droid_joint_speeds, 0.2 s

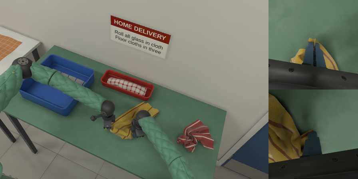R joints 84 51 -103 103 92 -73 -85, 738 -258 865, -12 12 -99, -71 -71 0, 0. L joints 89 20 -104 103 85 -76 26, 688 -91 909, 1 0 -100, 85 52 1, 3. Torso joints 713. Camera 115 -472 2140, 58 24 -78, 47 -88 8

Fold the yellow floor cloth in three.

[0.00, 0.00, 0.00, 0.00, 0.00, 0.00, 0.00, 1.00, 0.01, 0.15, -0.02, 0.18, -0.04, 0.01, -0.19, 0.97, 0.000]
